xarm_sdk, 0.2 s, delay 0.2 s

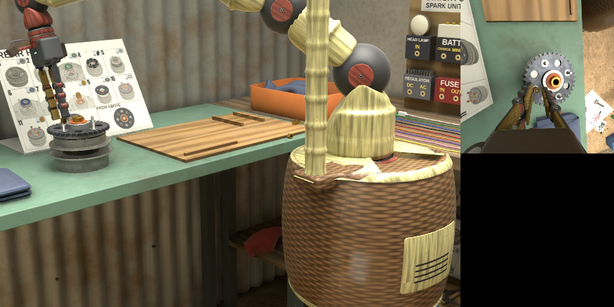R 561 516 976, -22 -10 -97, -97 -3 23, 21. Base. Camera -975 1071 1306, 79 -55 -27, -57 -82 -1
arm.set_servo_cartesian([561.0, 515.7, 975.6, 166.8, -5.2, -87.3])
arm.set_gripper_position(138)
base.move(0.0, 0.0, 0.0)

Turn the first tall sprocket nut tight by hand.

arm.set_servo_cartesian([560.8, 516.2, 977.8, 167.9, 7.4, -34.6])
